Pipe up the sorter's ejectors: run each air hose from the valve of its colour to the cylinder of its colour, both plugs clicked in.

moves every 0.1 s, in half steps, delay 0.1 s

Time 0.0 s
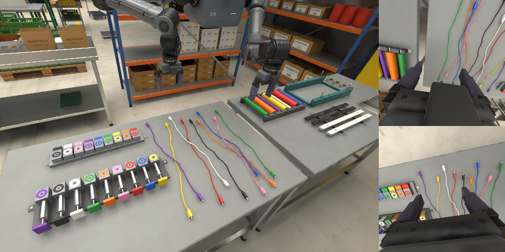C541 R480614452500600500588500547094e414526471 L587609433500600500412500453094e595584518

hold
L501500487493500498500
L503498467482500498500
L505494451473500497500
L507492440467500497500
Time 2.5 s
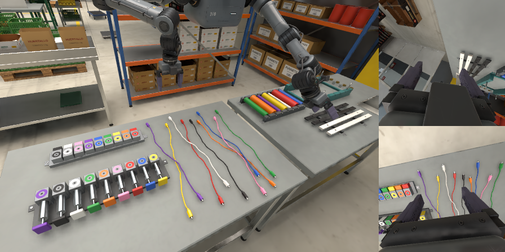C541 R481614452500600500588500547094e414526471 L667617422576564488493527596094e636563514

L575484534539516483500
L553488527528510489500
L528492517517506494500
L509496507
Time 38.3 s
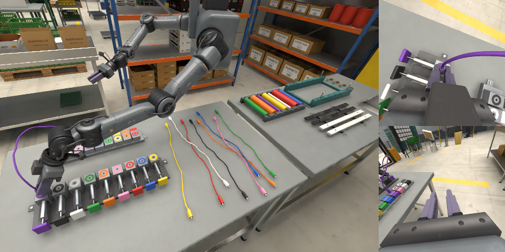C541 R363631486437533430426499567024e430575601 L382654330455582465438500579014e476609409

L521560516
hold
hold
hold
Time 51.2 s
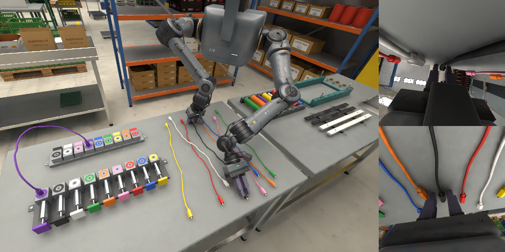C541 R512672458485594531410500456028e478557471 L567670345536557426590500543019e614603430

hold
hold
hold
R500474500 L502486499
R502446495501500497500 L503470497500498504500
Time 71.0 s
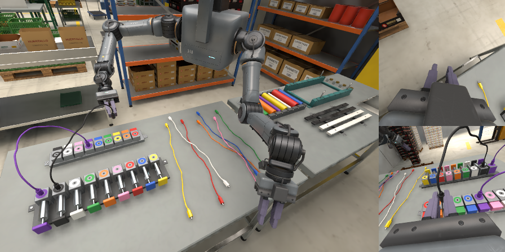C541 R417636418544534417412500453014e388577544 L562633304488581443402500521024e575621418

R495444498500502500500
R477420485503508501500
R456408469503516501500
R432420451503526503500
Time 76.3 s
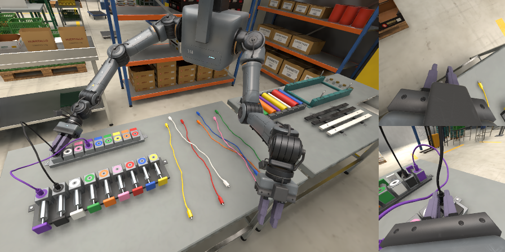C541 R366657376480534408402500521014e405597501 L562633304488581443402500521024e575621418

hold
R499498498500500500500
hold
hold
hold
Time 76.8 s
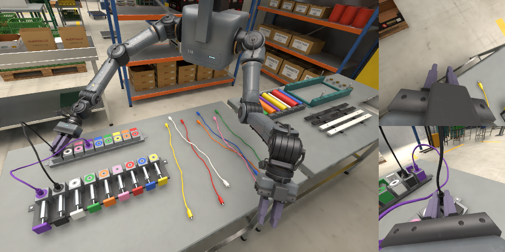C541 R366657376480535408402500521014e405597501 L562633304488581443402500521024e575621418

R497498499500500500510
hold
hold
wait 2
R503506503500500500500
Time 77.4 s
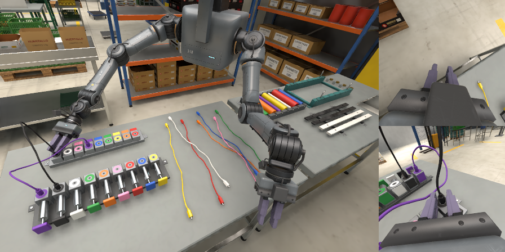C541 R365656375480535408402500521024e405596501 L562633304488581443402500521024e575621418

R504502505
R503492514498500501500
R503482525
R504474539
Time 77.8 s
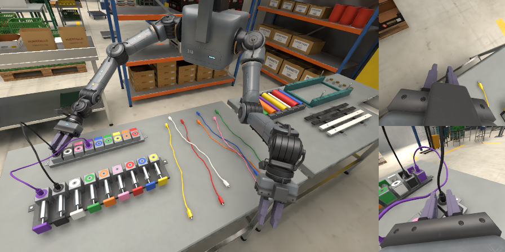C541 R366656378480534408402500521024e404596503 L562633304488581443402500521024e575621418

R507464540
R506450521
R511432507501496497500 L500500500499502496500
R528406511503488492500 L499500503497508486500
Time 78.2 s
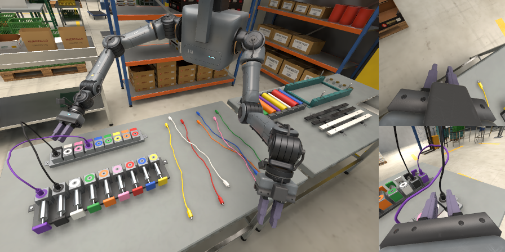C541 R368646384480534408402500521024e396590514 L562633304488581443402500521024e575621418

R550396526510480486504 L497500508497518475504
R576408542516472481500 L495504515497526463500
R598428551521464477500 L494504517496532455500
R612448558528460477500 L491502521495538448500
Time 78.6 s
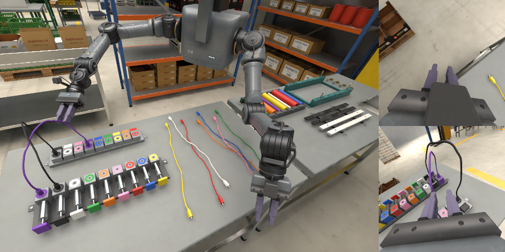C541 R378627389496541409401508508024e390576525 L561634305496581442407518533024e580622418

R614462564533458479500e491446521 L486504525497540446500
R615474568535458485500e499448509 L481504529500540444500
R616482570538460488500 L479506534502542444500
R614490570540462493500 L477506536503542445500
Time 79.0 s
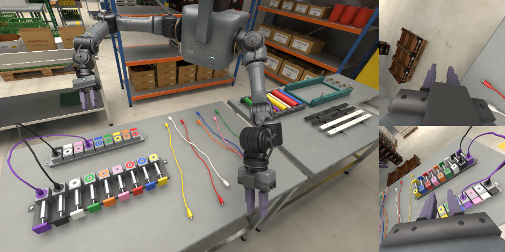C541 R406617405532561427405525479028e388564531 L557634312513578439442556559028e588621418

R612494571542462499500 L477504541506540447500
R610500572544464503500 L478500543507540446500
R608504570544468509500e518450446 L478498545509540445500
R607512575542470516500 L480498550511540445500
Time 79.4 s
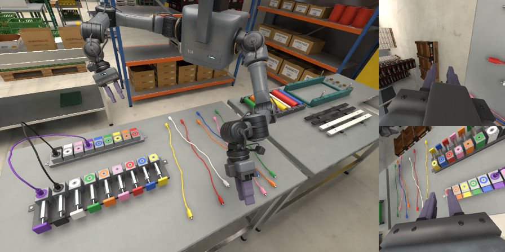C541 R431616421547579460413534464028e390556525 L552635321526572436491568573028e593620418

R605516576543474522500 L483500556513540444500
R600524573543476529500 L486506559514540446500
R597530570542478533500 L491510561516540445500
R596538568540480538500e581444391 L497516565518538446500
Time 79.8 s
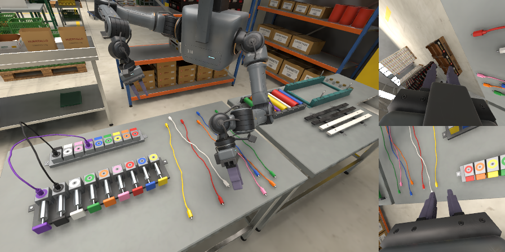C541 R450619436537592492414531459028e396546510 L549635332534566433536556574028e591623421

R594548567535484542500e603434388 L500524568519536448500
R587560566529486543500e620452388 L505536569518534451500
R578574558524488540500e631474393 L507548564517532455500e531522536
R564592546518492536500e626510403 L510560556516526462500
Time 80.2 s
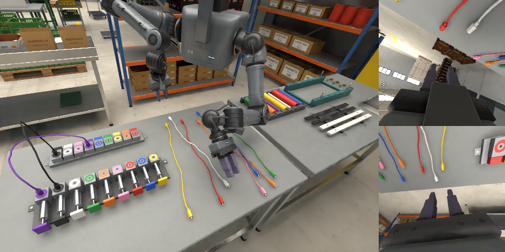C541 R473632452502597523413513453028e418534486 L549642349541560431576520562028e590631430

R549602533511496528500e602548419 L511566541512518474500e544500513
R527604520506498517500e566568443 L505566524507510485500e541486495
R512594508503498507500e538564464 L502558510503504492500e525482488
R503570501e516554479 L499544503502502499500e511486489
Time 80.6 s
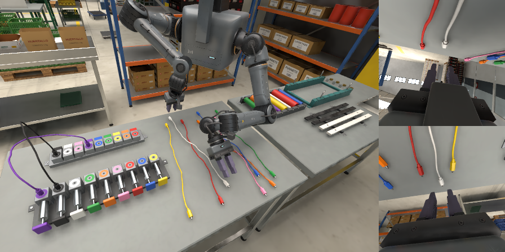C541 R482652459484594530413501451028e441542468 L551655357543557430585501553028e600632432

R500542500e501540491 L500528500
R500520500e495522498 L500512500
hold
hold
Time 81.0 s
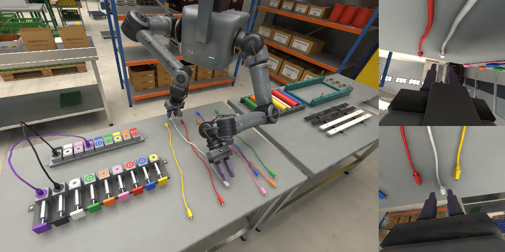C541 R482663459483594530413500451028e443551465 L551661357543557430585500552028e601630431

hold
hold
R493514511500494500500 L496512500500496500500
R486526520500490500500 L493526498500492500500
R489530515500492500500 L493528498
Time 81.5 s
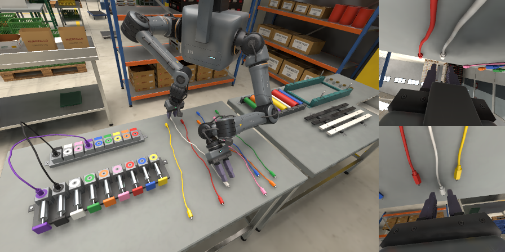C541 R482664460483594530414500449028e442552465 L550662357543557431585500553028e601630430

R495526504 L496526500
R502522499 L502522499
R502518499 L502516499
R500514500 L500514500
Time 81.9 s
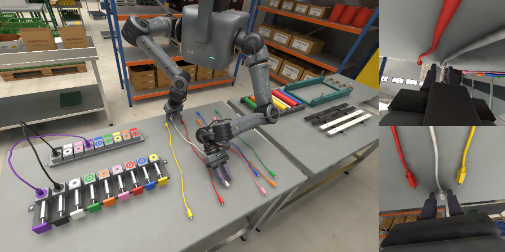C541 R480670462482594529416500446028e442556464 L550669357545557432584500555028e599628428

R500510500 L500510500
L500506500
R500502500500500500472 L502504499500500500472
hold
hold
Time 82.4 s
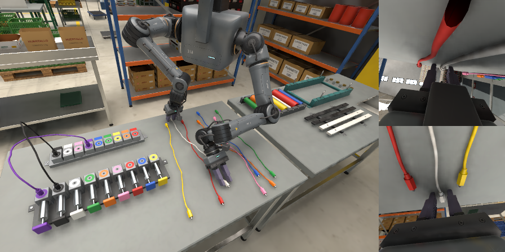C541 R480672461481594529416500446028e443557464 L549670357545557431584500555028e599627427

L500504500
hold
hold
hold
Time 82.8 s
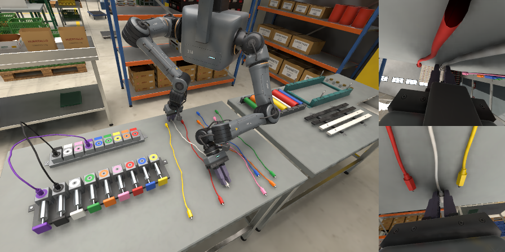C541 R480672461481594529416500446014e443557464 L550670357545557431583500555014e599627427

hold
Le506494498
Le517486494
Le524482491
Le524482491
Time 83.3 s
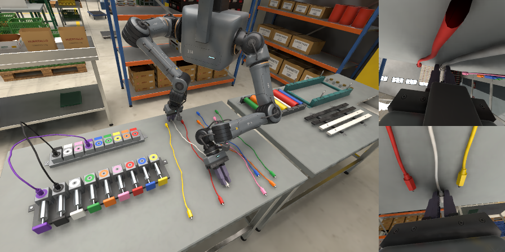C541 R480672461481594529416500446014e443557464 L550670357545557431583500555014e601626426

Le522482492
Le520482490
Le518482491
Le514482491
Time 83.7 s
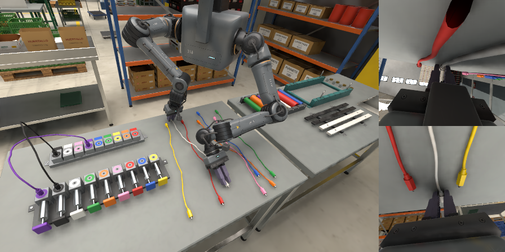C541 R480672461481594529416500446014e443557464 L550670357545557432583500555014e606622425

Le512482491
Le509484490
Le507484489
Le507484489
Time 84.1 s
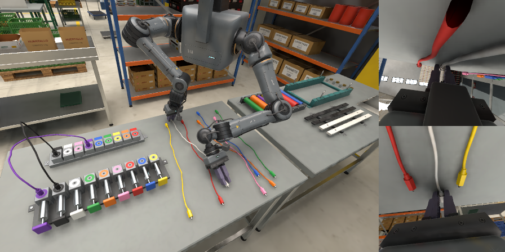C541 R480672461481594529416500446014e443557464 L550670357545557432583500555014e608619423

R501490502 L500492500
R501464502 L500468500
R492432495498502494500 L489438498501500508500e510496503
R477406479491508482500 L461414493504502522500e499512509
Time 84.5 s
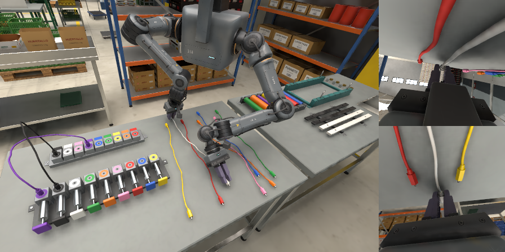C541 R480666462482594529416501446014e442555465 L549665357544558432584501555014e609617421

R457400465486512469500 L430410490508504538500
R438412455479516461500 L405424491513502551500
R428428446472520455500 L392438492516500558500
R422440435463524454500 L386448494521498562500
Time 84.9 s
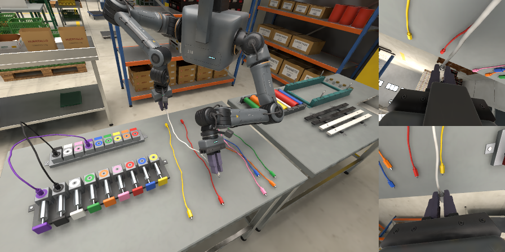C541 R470646453509598516413515454014e419541482 L533647355522574437580523555014e603625426

R416448429458526458500e394520645 L386456498527496560500
R408456426452528465500e419532637 L388464504530494557500
R403464423448528470500e438544626 L391470507534490551500
R399472420447530477500e456552609 L397478509539488547500
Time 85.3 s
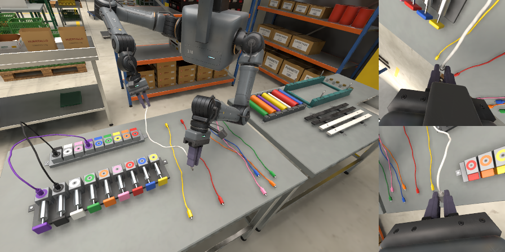C541 R453635439536592484411528463014e396545513 L510638355489587452565543563014e570637437

R392478417446532486500e468554591 L402480511540486543500
R386484419445534495500e480550572 L409486515541486536500
R384488420447534501500 L420490513544484531500
R382494420449536506500 L428496514544484526500
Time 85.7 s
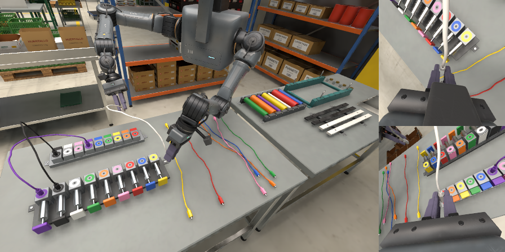C541 R426630419534569436406523475014e388556533 L486634358461590481541535584014e542629440

R380496421452536514500 L438496511543484522500
R380500426456534519500e500538483 L448498509541484519500
R383500427464530518500 L458498507537484514500
R385502428474522516500 L465500505529488508500
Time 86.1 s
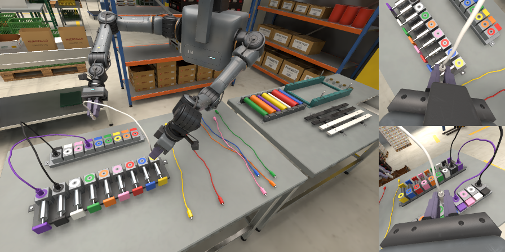C541 R402628404511547412401509492014e388565534 L474633360448585502527514595014e528618438

R395514433482516513500 L475500501519492506500
R419544445 L484500497
R448570458 L493500498
R478582465 L499500498
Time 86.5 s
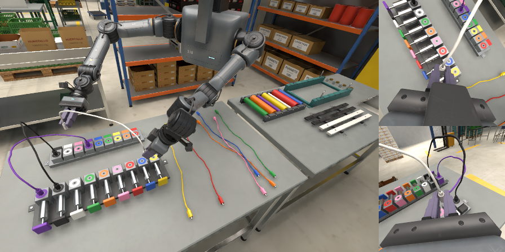C541 R376634390497534406400499503014e390573523 L468633360444582512521500598014e524612436

R500576466
R507550461 L502500499
R504522466
R502508482
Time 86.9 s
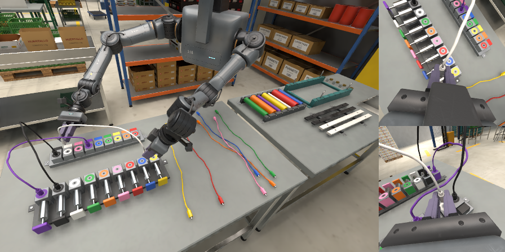C541 R375647382497534406400500503014e395584511 L468633360444582512521500598014e524612436

hold
hold
R502500499
hold
hold
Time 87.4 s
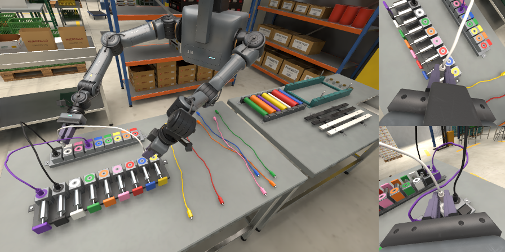C541 R375648381497534406400500504014e397585509 L468633360444582512521500598014e524612436

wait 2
R501516497
R501530497
R502530499
R500522500
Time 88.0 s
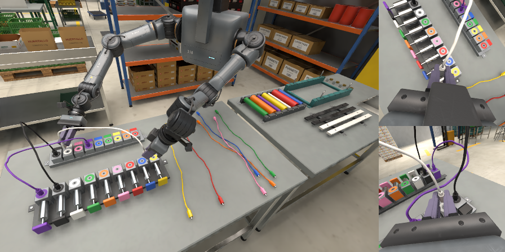C541 R375651380497534406400500503014e398587507 L468633360444582512521500598014e524612436

R498514501
R501512502
R501514504502502499500
R503518503
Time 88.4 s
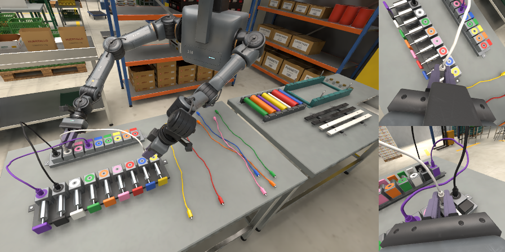C541 R375655381497534406400500503014e399590506 L468633360444582512521500598014e524612436

R503516503504500499500
hold
hold
R505520507504500499500
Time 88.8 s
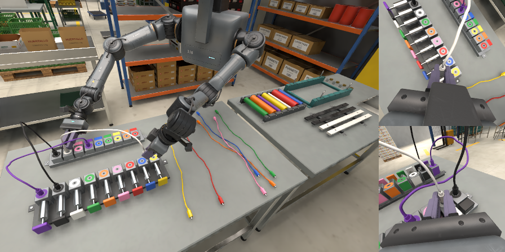C541 R375656381496535406400500504014e400591506 L467633360444582512521500598014e524612436

R507528508506500498500
R508538510510500498500
R511546513e508504488
R512552515512498498500e510506486
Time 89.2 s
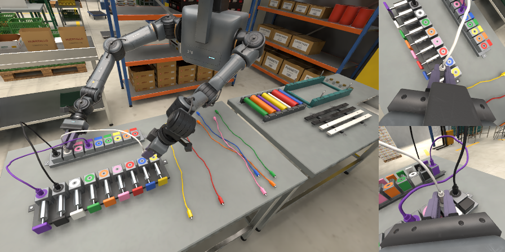C541 R375656381496535406400501504014e400591506 L467633360444582512521500598014e524612436

R513552517e508510493
R513548517
hold
hold
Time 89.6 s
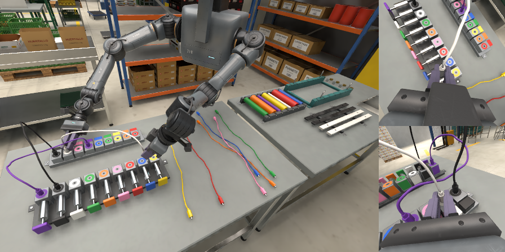C541 R375657381497534406400501504014e401591506 L467633360444582512521500598014e524611436

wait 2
R507524506508500499500
R500504500503500501500
R499496496498500501500
R496492495498500501500
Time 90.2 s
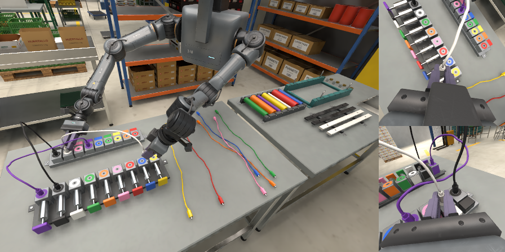C541 R375657381497534406400501504014e401592505 L467633360444582512521500598014e524612436

R496490495
hold
hold
R499498498500500500500
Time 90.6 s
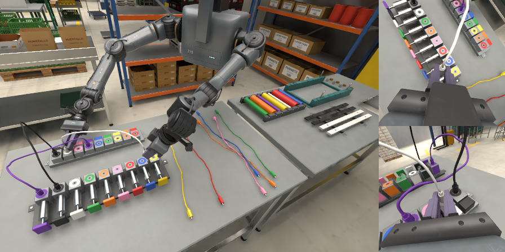C541 R375657381497534406400500504014e401591505 L468633360444582512521500598014e524611436

hold
hold
hold
R499498498498500501510
hold
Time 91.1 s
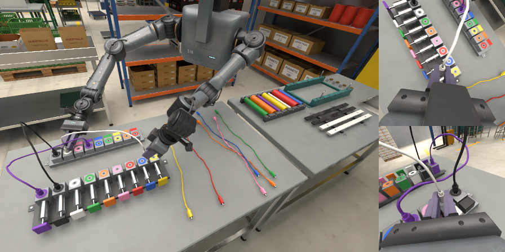C541 R375657381497535406400500504014e401591505 L468633360444582512521500598014e524611436

hold
hold
hold
hold
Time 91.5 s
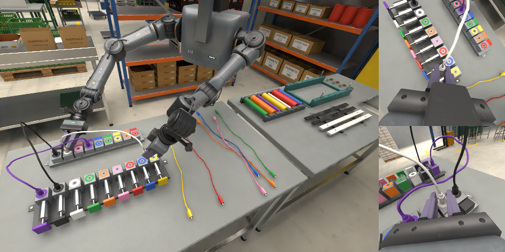C541 R375656380497534406400500504024e401591505 L468633360444582512521500598014e524611436

R500502506
R499492513498500501500
R498482524
R500476539
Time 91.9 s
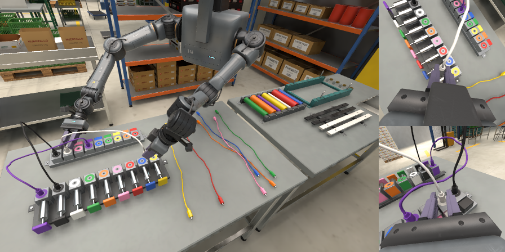C541 R375655382496533406400500504024e400591507 L468633360444582512521500598014e524611436

R500466540
R500456523
R500442511
R499422515
